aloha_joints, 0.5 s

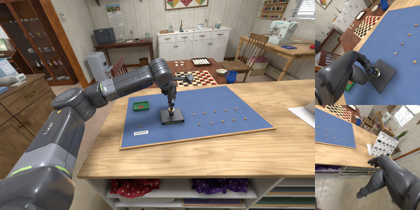R joints 9 130 28 120 111 -62 47, 428 -264 300, 0 0 -100, 100 0 0, 96, tips 15 -12 123, 21 106 124, 4 106 125, -13 107 122, -28 104 102. L joints 99 50 -80 94 60 -80 57, 622 286 128, -1 1 -100, -97 -24 0, 19, tips 16 -30 124, 24 -64 125, 6 -64 125, -10 -41 57, -22 -41 52. Torso joints 191. Base. Head 31 29. Camera 159 53 493, 66 46 -59, 52 -85 -8
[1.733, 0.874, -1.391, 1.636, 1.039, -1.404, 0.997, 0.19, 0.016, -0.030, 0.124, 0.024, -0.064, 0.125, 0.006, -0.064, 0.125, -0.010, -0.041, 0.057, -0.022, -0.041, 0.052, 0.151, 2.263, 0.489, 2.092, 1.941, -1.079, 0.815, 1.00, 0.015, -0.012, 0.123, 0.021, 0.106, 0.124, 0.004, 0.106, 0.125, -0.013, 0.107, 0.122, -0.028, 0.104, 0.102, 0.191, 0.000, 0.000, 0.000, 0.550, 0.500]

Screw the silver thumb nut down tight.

[1.632, 0.899, -1.221, 1.345, 1.667, -1.215, -0.365, 0.04, 0.015, -0.037, 0.122, 0.023, -0.060, 0.124, 0.006, -0.062, 0.124, -0.010, -0.043, 0.056, -0.022, -0.042, 0.051, 0.150, 2.263, 0.489, 2.091, 1.941, -1.079, 0.815, 1.00, 0.015, -0.012, 0.123, 0.021, 0.106, 0.124, 0.004, 0.106, 0.125, -0.013, 0.107, 0.122, -0.028, 0.104, 0.102, 0.191, 0.000, 0.000, 0.000, 0.549, 0.500]
